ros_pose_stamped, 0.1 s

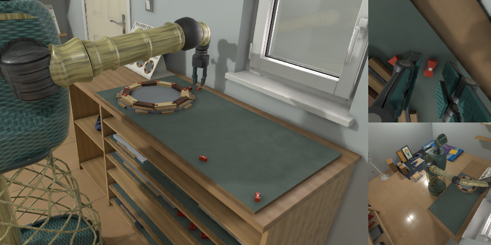R 913 142 64, 0 0 -100, 63 -77 0, 30. Base. Camera -25 -1106 625, 50 73 -46, 84 -54 5
pose: {position: {x: 0.9126, y: 0.1423, z: 0.0636}, orientation: {x: 0.942, y: 0.336, z: -0.001, w: 0.001}}
gripper: {position: 0.0300}
base: {forward: 0.0000, left: 0.0000, turn_left: 0.000}

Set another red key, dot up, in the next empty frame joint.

pose: {position: {x: 0.9125, y: 0.1424, z: 0.0600}, orientation: {x: 0.941, y: 0.337, z: 0.000, w: 0.002}}
